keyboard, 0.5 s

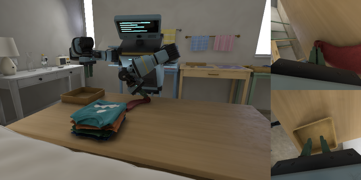R -306 179 1001, -1 100 0, -39 0 -92, 28. L 67 310 961, 66 73 18, -71 68 -20, 4. Base. Camera 354, 0 27 96, 100 0 0

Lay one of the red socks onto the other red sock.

L> a3 f3 s1 l2 x3
